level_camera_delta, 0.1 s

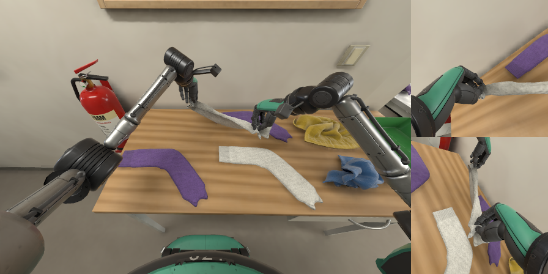R 188 341 338, 0 100 1, -50 -1 86, 0, tips 15 47 121, 21 58 126, 3 56 125, -12 51 122, -27 53 110. L -52 343 497, 0 100 0, -4 0 -100, 0, tips 18 -53 119, 24 -61 126, 3 -55 124, -12 -52 121, -28 -54 109. Base. Head 0 43. Camera 1316, 0 75 66, 100 0 0

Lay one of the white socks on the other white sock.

R542500487500500500500t506530481i498474488m502490495r500500500l500500500 L540500486500500500500t503477484i495526488m501509496r500500500l500500500 B500500500
